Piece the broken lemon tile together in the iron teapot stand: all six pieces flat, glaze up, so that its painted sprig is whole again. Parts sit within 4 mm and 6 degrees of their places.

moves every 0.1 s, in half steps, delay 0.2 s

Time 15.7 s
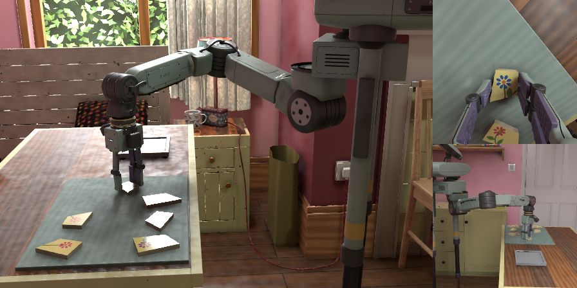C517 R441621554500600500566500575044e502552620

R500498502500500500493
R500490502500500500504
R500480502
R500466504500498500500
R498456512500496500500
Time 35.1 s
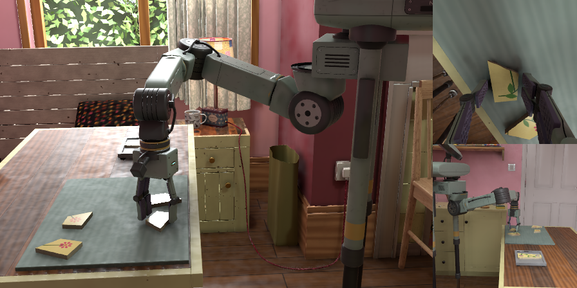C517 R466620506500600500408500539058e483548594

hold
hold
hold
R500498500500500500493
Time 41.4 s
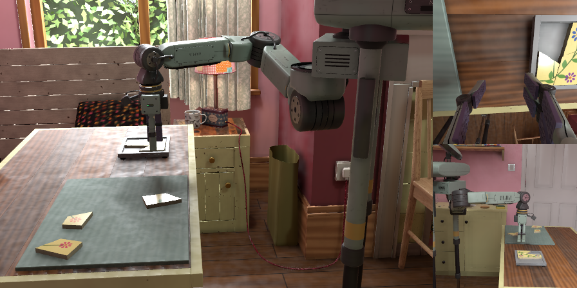C517 R454609598500600505494495600065e533548637

R520500372496484500500
R520502370496484498500
R518502370496486498500
R518502370496486500500e428500458
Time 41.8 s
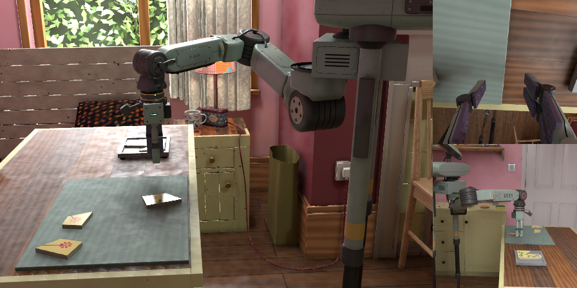C517 R458609571500600504483496598065e522545632

R518502378496486500500
R516502382494486500500
R512506404496488500500
R510512426496492500500
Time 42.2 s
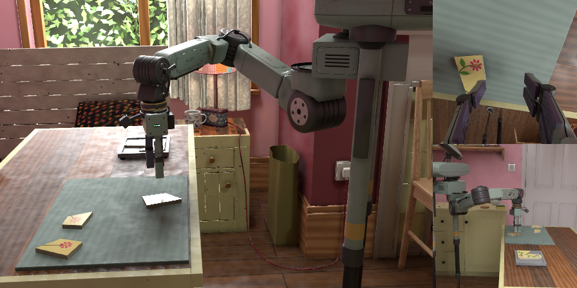C517 R462610545500600502473498596065e508545622

R508520454498494500500
R504524474
R500520490
R500514496
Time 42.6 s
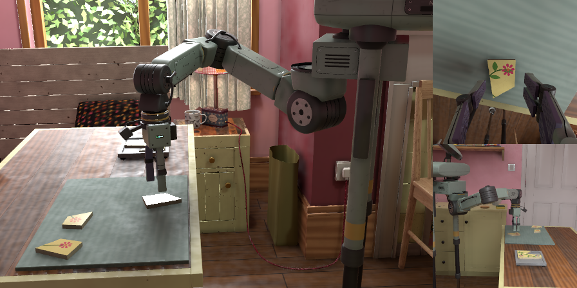C517 R463614534500600501468499595065e500545615

R500506500
hold
hold
R500508500
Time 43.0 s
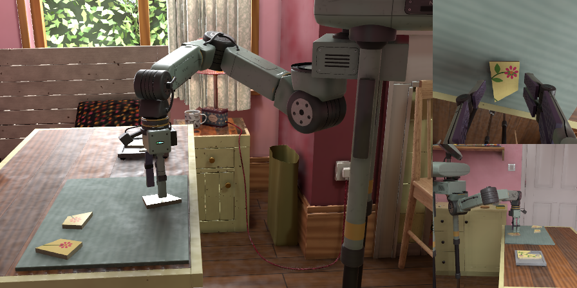C517 R463615533500600500468500595065e500546615

R500516500
R500520500
R500518500
R500516500
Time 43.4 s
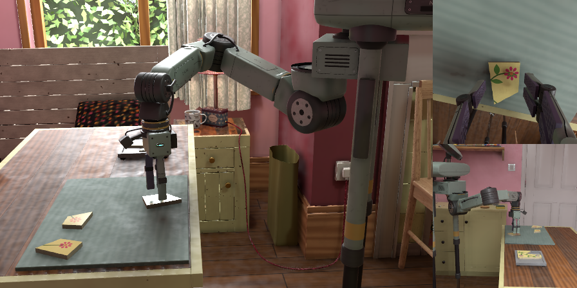C517 R463618533500600500468500595065e499547615

R500512500
R500506500
R500502500500500500483
hold
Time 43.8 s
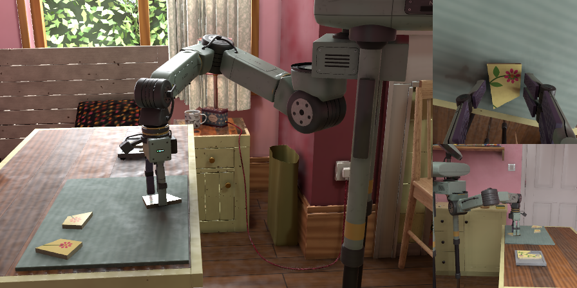C517 R463621533500600500468500595065e499548615

hold
hold
hold
hold
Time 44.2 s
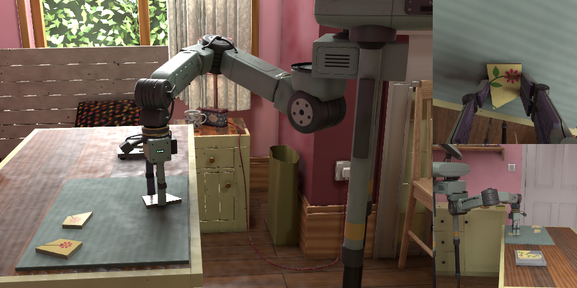C517 R463621533500600500468500595053e499548615

R500498500500500500493
R500492500500500500504
R500480502
R498464506
R496454514
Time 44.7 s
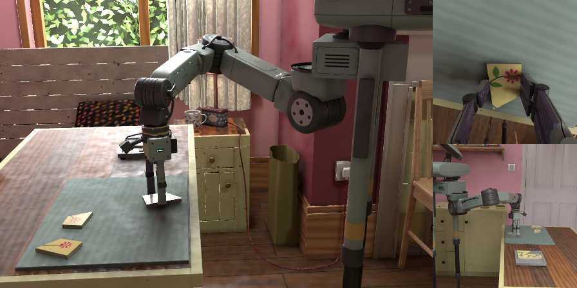C517 R463619533500600500468500595052e499547615

R492458532498502500500
R488474552498504500500
R480488580500506500500
R474496602500506498500
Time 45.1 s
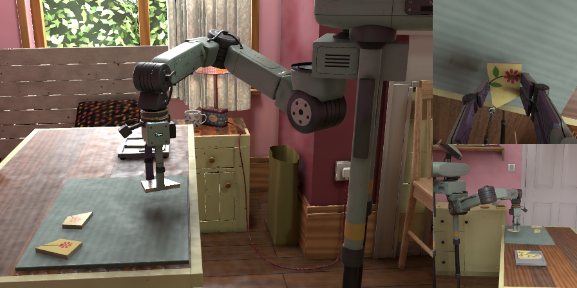C517 R462611540500600499470501595052e505545620

R470500618498508498500
R468500622498508500500
R468500628500508500500
R468500628500508500500
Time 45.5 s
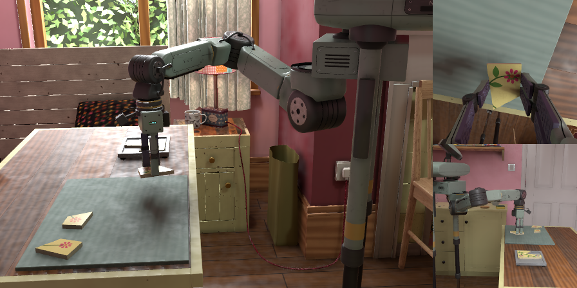C517 R456610563501600498475502597052e517548630

R468500630498508500500
R468500628498508500500
R468500626500508500500
R468500630500508500500
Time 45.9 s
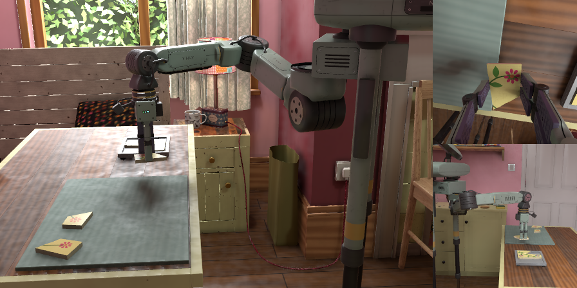C517 R449610589501600496480504598052e527552636

R466500630500508500500
R466500626500508500500
R466500628500508500500
R468500624500508502500
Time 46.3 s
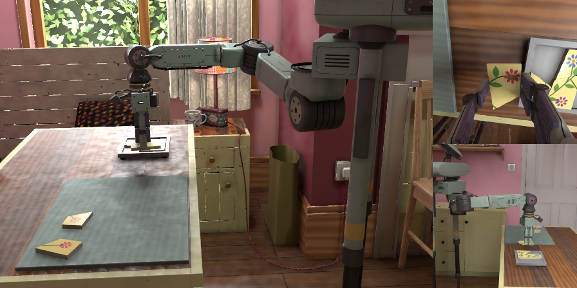C517 R442610617501600494486506599052e530555638

R468498624500508502500
R470500612500508500500
R474504596502506500500
R480508570502504500500
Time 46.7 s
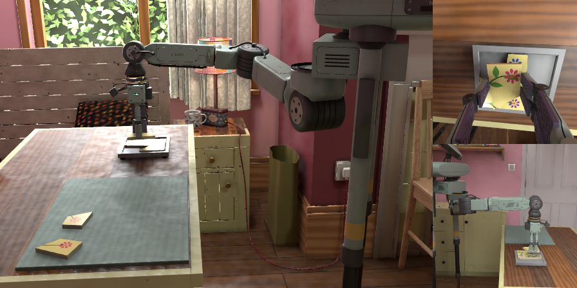C517 R436610642501600493492507599052e524557636

R486514546
R492518524
R494516508
R496510500
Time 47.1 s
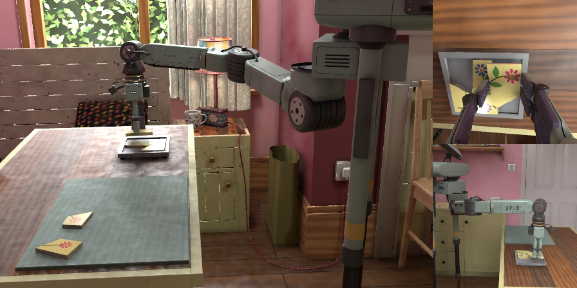C517 R433613654501600493494507600052e519560634

R498506498500502500500
hold
hold
hold
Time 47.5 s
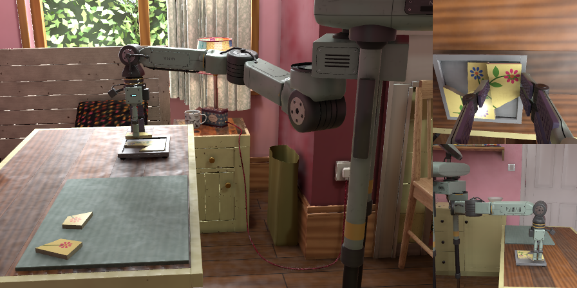C517 R432615654501600493495507600052e519561634

R500502500
R500506500
R500508500
R500510500
R502508500
R502506498
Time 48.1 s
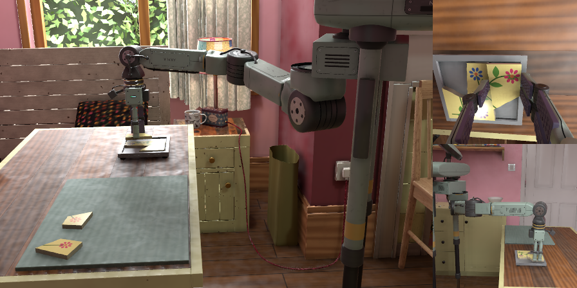C517 R432616654501600493495507600052e519561634

R502504498
R502506500
R500506500
R500504500
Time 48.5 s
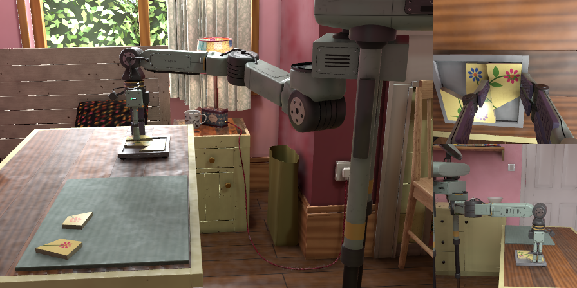C517 R433618653501600493495507600052e520562635

R500502500500500500510
R500500500500500500507
R500500500
hold
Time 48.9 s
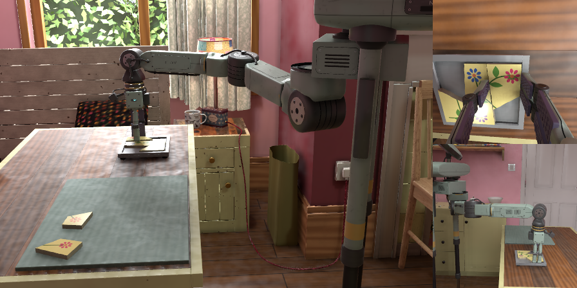C517 R433618653501600493495507600056e520562635

hold
hold
R500492500
R500482500
R500466494
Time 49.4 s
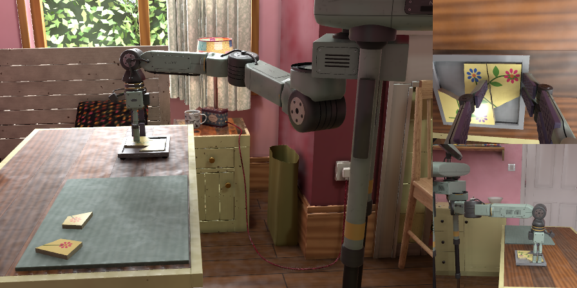C517 R433618653501600493495507600060e520562635

R498456484500504500500
R496462464500512500500
R494472440502520500500
R492488410502530498500
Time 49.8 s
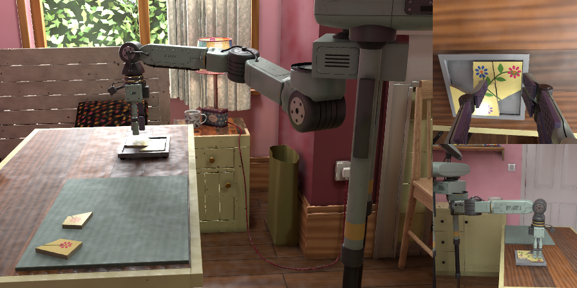C517 R432610650501600493498507600060e520558634

R490496386500538498500
R488502368500544498500
R486502364502546496500e484492488
R486502360502548496500e472492482
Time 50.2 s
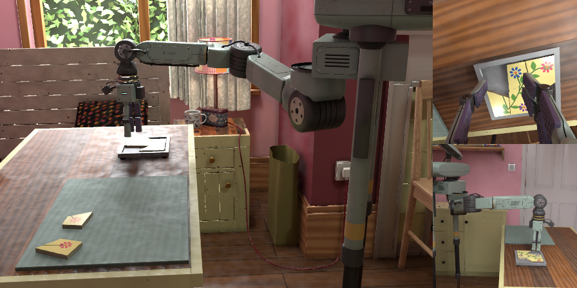C517 R431609628500600495524505597060e521554634

R486500360500548498500e466484476
R486500358500548498500
R486500356500548498500
R486502356500548498500
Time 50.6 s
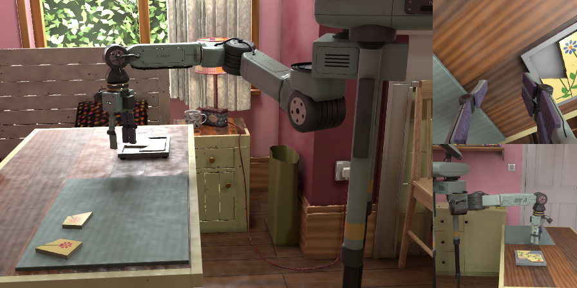C517 R428609598500600496555503583060e514551628

R488500362500548500500
R488500362500548500500
R486500362502548498500
R486502356502548498500
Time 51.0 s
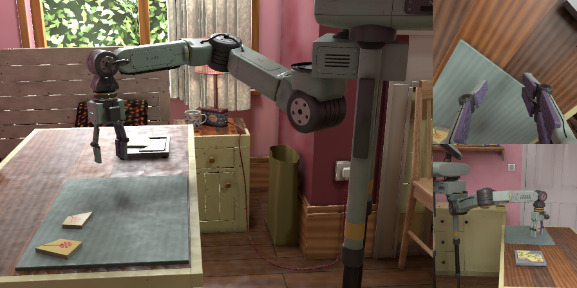C517 R425609569500600497581502559060e502547618

R486500360502548500500
R488500356500548502500
R486500360500548502500
R488500364500546500500
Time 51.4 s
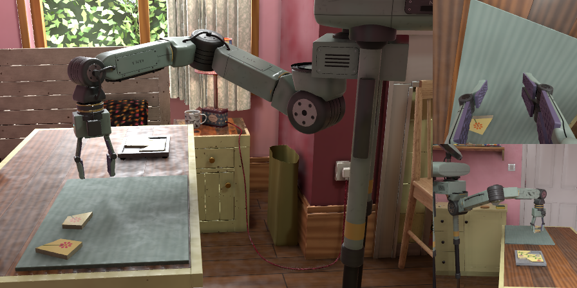C517 R423610539500600499596500528059e489543600

R488502374502544500500
R490506396500536500500
R492512420500526502500
R494520448500518502500
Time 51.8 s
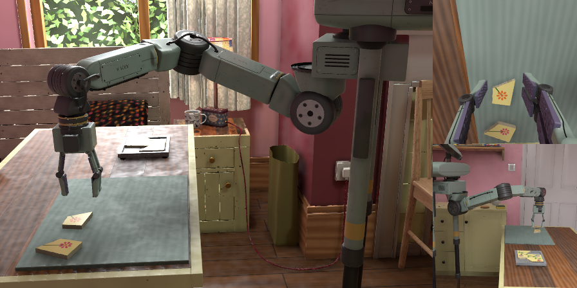C517 R420610512501600500600499497060e480543580

R498524474500510502500
R500520490
R500514496
hold
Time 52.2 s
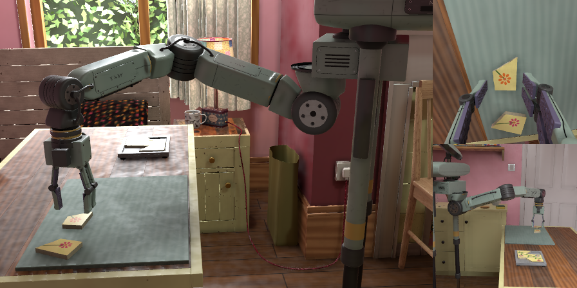C517 R420614505500600500599500488060e477545574

hold
R500500502
hold
hold
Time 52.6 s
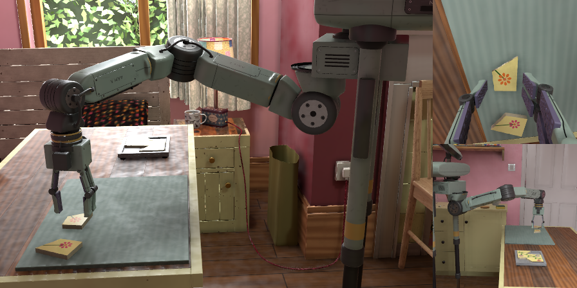C517 R420615505500600500599500489060e477545574

hold
R500508500
R500516500
R500520500
R500518500
R500516500
